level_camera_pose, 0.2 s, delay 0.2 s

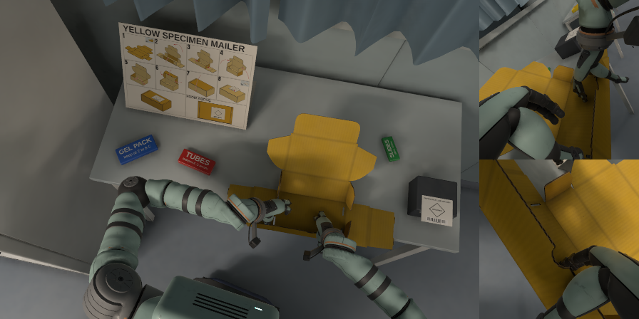R 242 1250 226, 1 99 -11, -3 11 99, 81, tips 12 -14 100, 18 89 104, 3 89 105. L 109 1156 257, 15 99 -8, -86 9 -51, 45, tips 13 -11 105, 17 -68 106, 4 -68 105. Base. Camera 2070, 0 94 35, 100 0 0
R561812307501599489497511599081t500500500i500500500m500500500 L527789314515599492414509449045t500500500i500500500m500500500 B500500500

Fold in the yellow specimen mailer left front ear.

R561814306500599486497514599081t500501500m501501501 L517788305526596491443508418029t501486498i500509499m500506499
